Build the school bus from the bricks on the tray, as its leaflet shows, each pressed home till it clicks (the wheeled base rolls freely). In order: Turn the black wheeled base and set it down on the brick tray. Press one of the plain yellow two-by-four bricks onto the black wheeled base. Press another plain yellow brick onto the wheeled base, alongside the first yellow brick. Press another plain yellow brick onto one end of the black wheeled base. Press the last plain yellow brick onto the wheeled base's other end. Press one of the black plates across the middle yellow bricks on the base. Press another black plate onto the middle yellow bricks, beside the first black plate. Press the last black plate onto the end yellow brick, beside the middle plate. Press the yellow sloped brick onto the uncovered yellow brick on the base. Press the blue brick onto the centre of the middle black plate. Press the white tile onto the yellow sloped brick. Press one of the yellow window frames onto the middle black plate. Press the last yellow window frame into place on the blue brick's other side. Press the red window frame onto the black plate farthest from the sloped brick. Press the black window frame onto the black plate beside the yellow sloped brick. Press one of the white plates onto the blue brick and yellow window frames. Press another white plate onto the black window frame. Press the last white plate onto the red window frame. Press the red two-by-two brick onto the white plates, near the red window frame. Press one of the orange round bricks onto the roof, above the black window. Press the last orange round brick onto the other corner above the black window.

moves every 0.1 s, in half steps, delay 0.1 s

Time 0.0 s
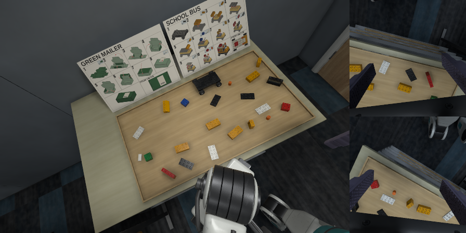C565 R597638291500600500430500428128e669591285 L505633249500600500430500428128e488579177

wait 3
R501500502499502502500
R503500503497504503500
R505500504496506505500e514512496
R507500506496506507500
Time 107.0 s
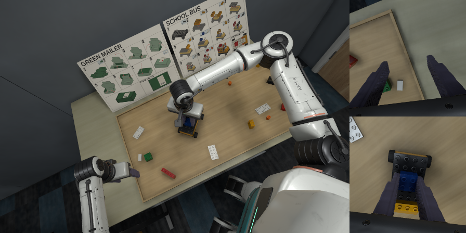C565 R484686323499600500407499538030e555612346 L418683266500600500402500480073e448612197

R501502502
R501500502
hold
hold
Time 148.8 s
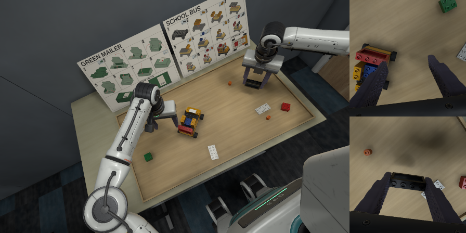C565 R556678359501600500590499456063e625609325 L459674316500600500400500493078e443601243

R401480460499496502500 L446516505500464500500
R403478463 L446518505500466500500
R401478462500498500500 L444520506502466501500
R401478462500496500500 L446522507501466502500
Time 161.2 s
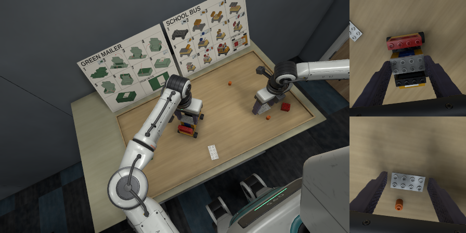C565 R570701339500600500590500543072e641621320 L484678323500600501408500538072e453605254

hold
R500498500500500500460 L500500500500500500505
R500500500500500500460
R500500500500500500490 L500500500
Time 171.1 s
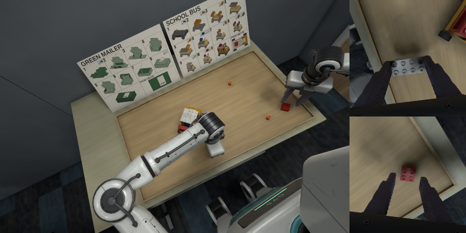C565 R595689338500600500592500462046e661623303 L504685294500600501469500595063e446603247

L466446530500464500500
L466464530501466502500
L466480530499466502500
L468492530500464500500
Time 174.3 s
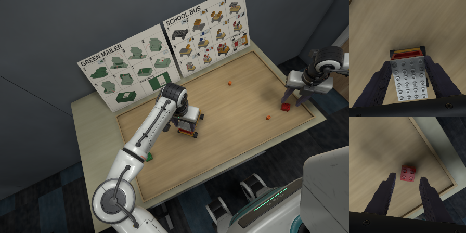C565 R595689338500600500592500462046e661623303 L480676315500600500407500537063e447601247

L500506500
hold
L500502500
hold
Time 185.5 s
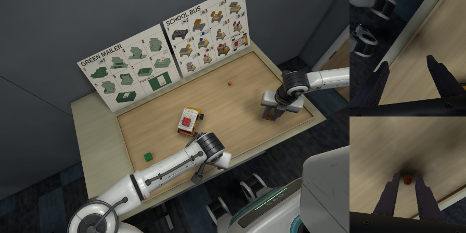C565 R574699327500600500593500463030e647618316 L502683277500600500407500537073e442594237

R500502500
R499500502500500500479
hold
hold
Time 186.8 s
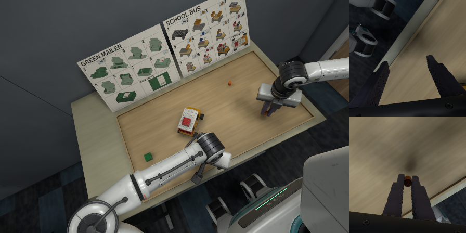C565 R565686327500600500593500463014e639611320 L502683277500600500407500537073e442594237

R399462504e403468526
R401462504e408470517
R401462504
R401462504
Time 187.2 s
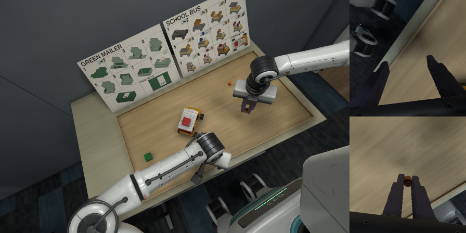C565 R542677328501600499593499463014e617603325 L502683277500600500407500537073e442594237

R401462504
R401464504
R400470506
R403482505
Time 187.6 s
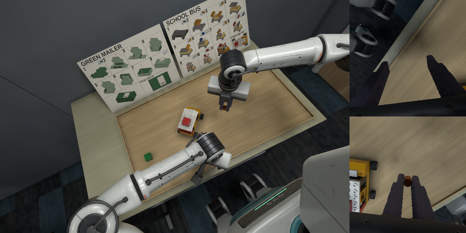C565 R520668329501600499593499463014e595599325 L502683277500600500407500537073e442594237

R405494505
R419500505
R438502505
R459502505
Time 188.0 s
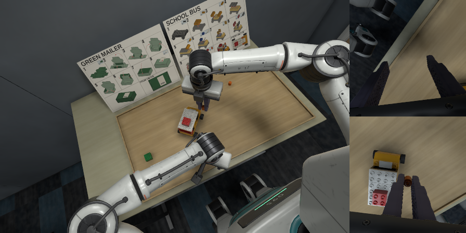C565 R500666330501600499593499463014e574600320 L502683277500600500407500537073e442594237

R476502503
R489502501
hold
hold
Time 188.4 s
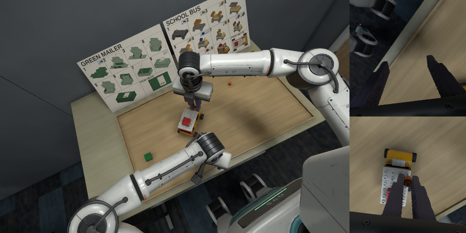C565 R493666330500600500593500463014e567602318 L502683277500600500407500537073e442594237

hold
R500522500
R500542500502500501500
R499538502
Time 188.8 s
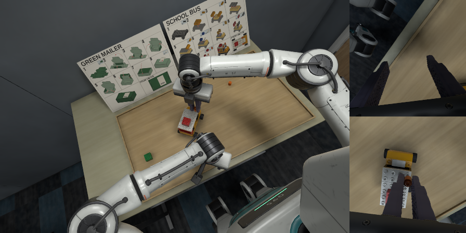C565 R493669330500600500593500463014e567602318 L502683277500600500407500537073e442594237

R500520500
R500512500
R500508500
R500504500
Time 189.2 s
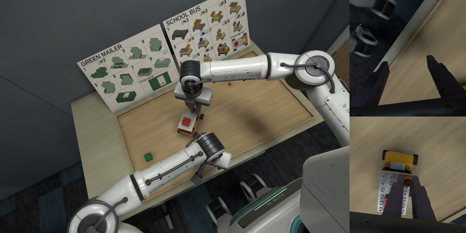C565 R493674330500600501593500463014e568605319 L502683277500600500407500537073e442594237

R500502500
hold
hold
hold
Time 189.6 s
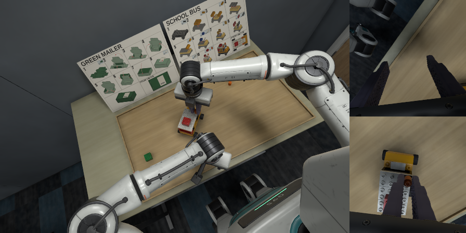C565 R493674330500600501593500463014e568605319 L502683277500600500407500537073e442594237

R500508500
R500514500
hold
hold
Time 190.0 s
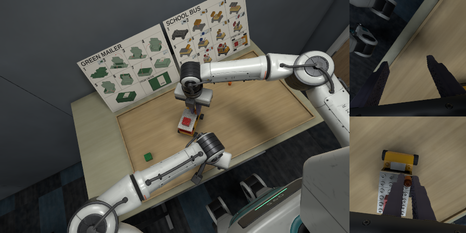C565 R493675330500600501593501463014e568605319 L502683277500600500407500537073e442594237

R500508500500500500510
R500504500500500500506
R500500500500500500511
hold
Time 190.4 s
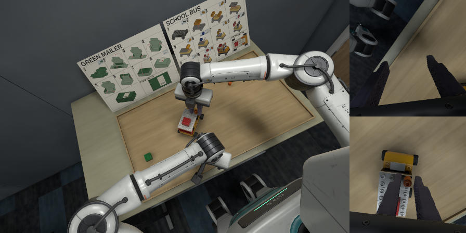C565 R493676330500600501593500463024e568606319 L502683277500600500407500537073e442594237

R500492500500500500500
R500476500
R503462505500500500505
R522462525
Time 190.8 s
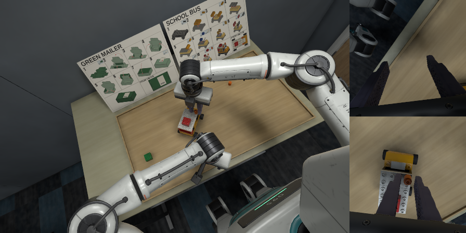C565 R493672330500600501593500463030e568605319 L502683277500600500407500537073e442594237

R545472547
R562486564
R568500572
R570516575
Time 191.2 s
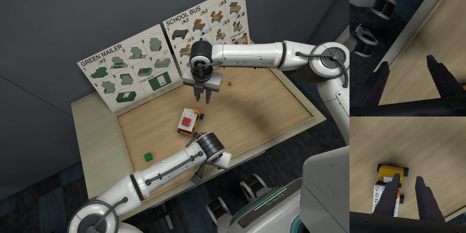C565 R504667341500600501593501463030e575602322 L502683277500600500407500537073e442594237

R568528572
R565538569
R563544569
R563548569e536522513
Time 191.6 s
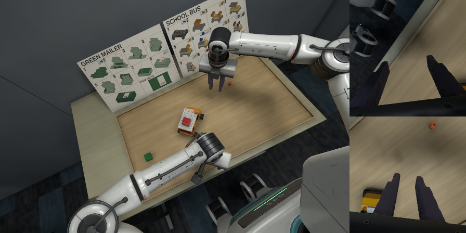C565 R519674357500600500593500463030e587606326 L502683277500600500407500537073e442594237

R564548567500500500500e530520511
R562548566
R557546563
R546536549
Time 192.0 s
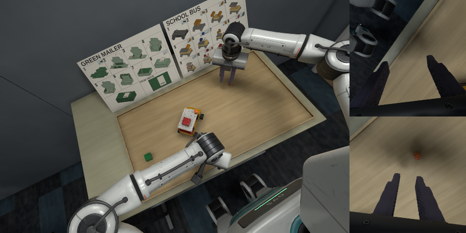C565 R533684372500600500593500463030e594612329 L502683277500600500407500537073e442594237

R528522531
R514508515
hold
R500500500
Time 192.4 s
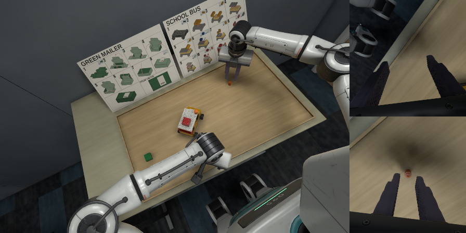C565 R539688378500600500593500463030e596615330 L502683277500600500407500537073e442594237

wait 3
R498500499
hold
R499500498
hold
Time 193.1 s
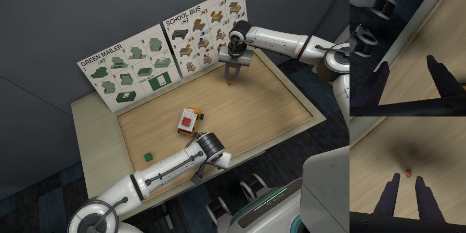C565 R538688378500600500593500463030e596615330 L502683277500600500407500537073e442594237

R500500500
hold
R500510500
R500526500
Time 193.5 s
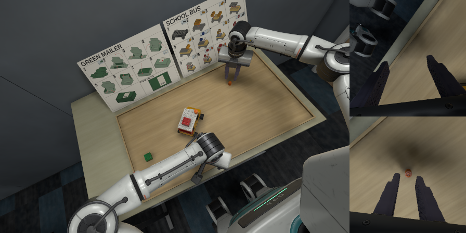C565 R538689378500600500593500463030e596615330 L502683277500600500407500537073e442594237

R502540501
R502546501
R502542501500500500491
R499530502
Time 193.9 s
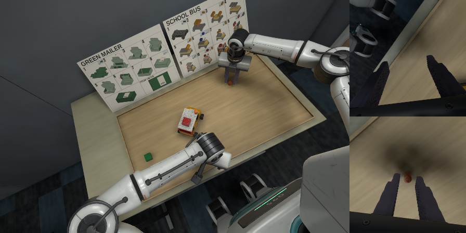C565 R539698378500600500593500463030e596619330 L502683277500600500407500537073e442594237

R498516499
hold
R500500500
R502500501500500500479
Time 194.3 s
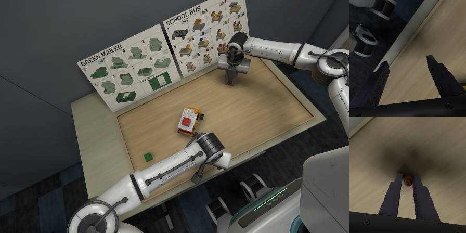C565 R538701378500600500593500463021e595621330 L502683277500600500407500537073e442594237

hold
R500500500
hold
R498496499
R500478500
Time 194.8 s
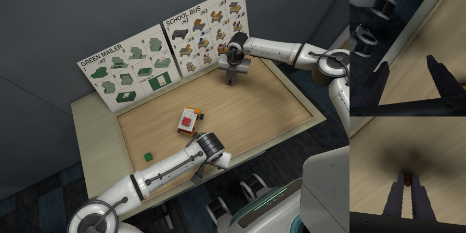C565 R539701378500600500593500463014e596621330 L502683277500600500407500537073e442594237

R498458499
R486442490
R471436477
R454438464
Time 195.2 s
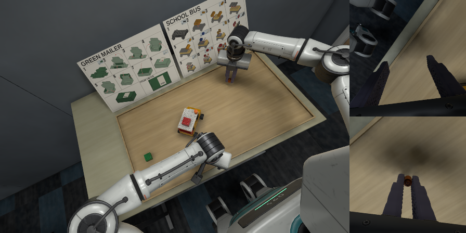C565 R536690376500600500593500463014e596617330 L502683277500600500407500537073e442594237

R443444454
R434448449
R432450449
R432450449
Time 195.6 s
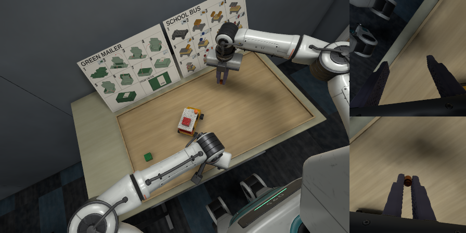C565 R523678366500600500593500463014e589611328 L502683277500600500407500537073e442594237

R432450447
R430454446
R428464446
R425480442
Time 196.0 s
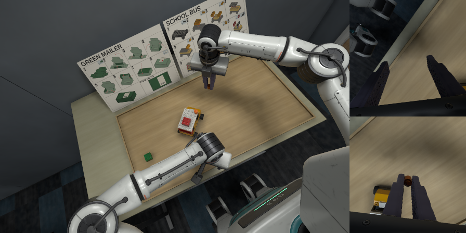C565 R508667354500600500593500463014e577606324 L502683277500600500407500537073e442594237

R424492440
R427500443
R432502449
R443502458
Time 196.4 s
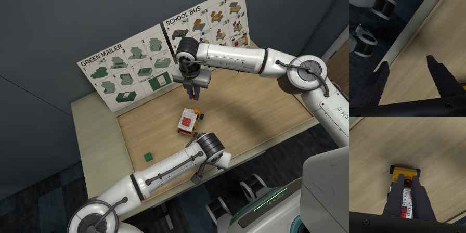C565 R491666341500600500593500463014e563605317 L502683277500600500407500537073e442594237

R455502468
R471502479
R483502487
hold
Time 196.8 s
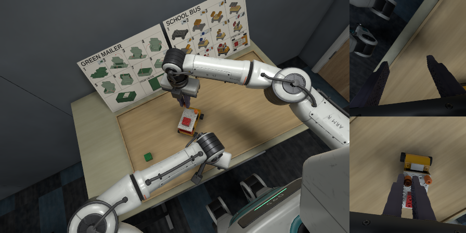C565 R483666335500600500593500463014e553607310 L502683277500600500407500537073e442594237

R498500499
hold
hold
R500524500
R500542500
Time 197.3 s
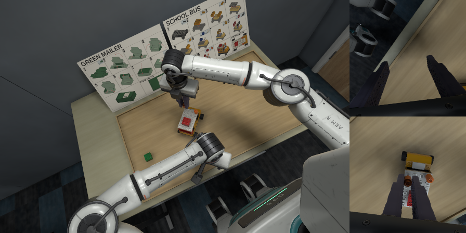C565 R482666335500600500593500463014e552607309 L502683277500600500407500537073e442594237

R498536499
R498518499
R500512500
R502510501
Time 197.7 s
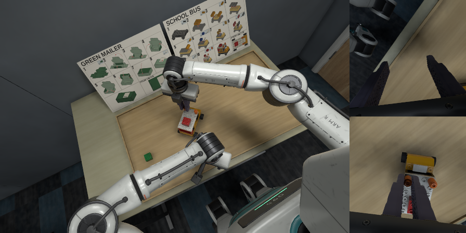C565 R482673334500600500593500463014e553610311 L502683277500600500407500537073e442594237

hold
R500504500
hold
hold
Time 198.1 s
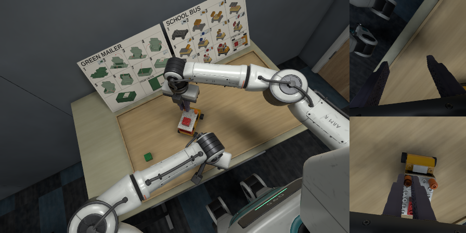C565 R482674335500600500593500463014e553610311 L502683277500600500407500537073e442594237

hold
R500500500
R500496500
hold
R502498499
R502502499
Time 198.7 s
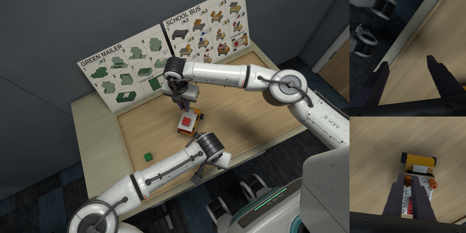C565 R482674335500600500593500463014e553610311 L502683277500600500407500537073e442594237

R500506500
R500506500
hold
hold
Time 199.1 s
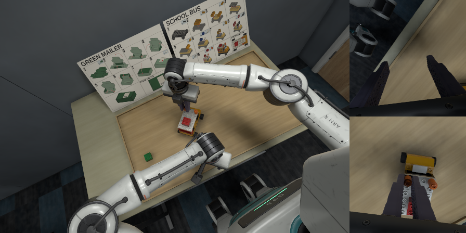C565 R482674334500600500593500463014e554610312 L502683277500600500407500537073e442594237

R500508500
R500514500
hold
hold
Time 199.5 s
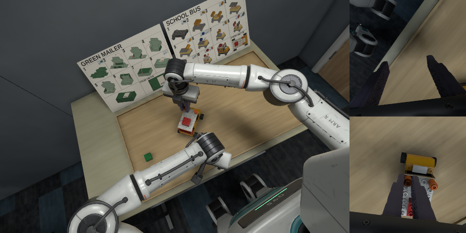C565 R482675334500600500593500463014e554610312 L502683277500600500407500537073e442594237

hold
R500508500500500500510
R500504500501500498506
R500500500501500498511
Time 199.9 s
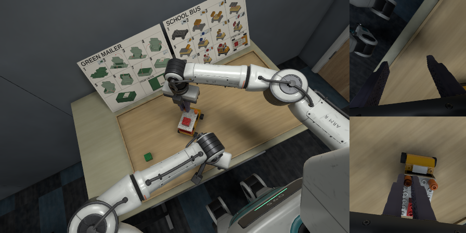C565 R482675334500600500593500463014e554610312 L502683277500600500407500537073e442594237

hold
R501496502
R499478502
R504458501499500502540
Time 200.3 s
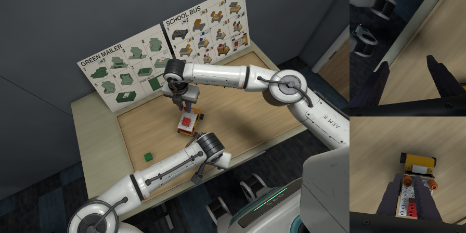C565 R482675334500600500593500463025e553610311 L502683277500600500407500537073e442594237

R529454507499500502540
R559458518500500500534e563462533
R580464526e580462538
R590468529e591470539
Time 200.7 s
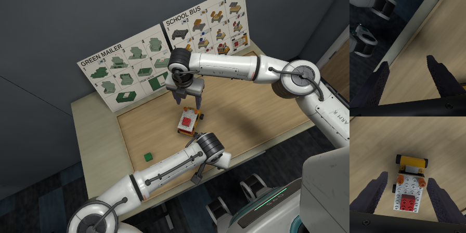C565 R489666336500600501593501463080e561604315 L502683277500600500407500537073e442594237

R593472530e592478533
R592474529e584482525
R571480521
R544486513
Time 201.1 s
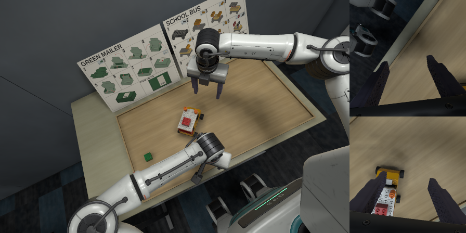C565 R509659343499600501593501463080e581598322 L502683277500600500407500537073e442594237

R521494506
L500500500
hold
hold
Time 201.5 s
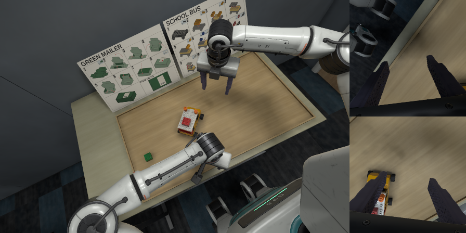C565 R515657345500600500593500463080e587597323 L502683277500600500407500537073e442594237

hold
R500500500
hold
hold
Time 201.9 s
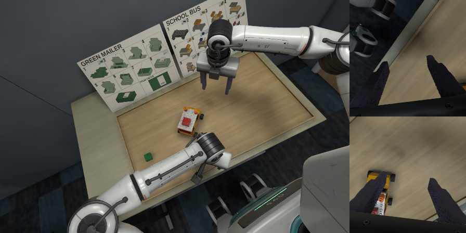C565 R515657345500600500593500463080e587597323 L502683277500600500407500537073e442594237

hold
hold
hold
hold
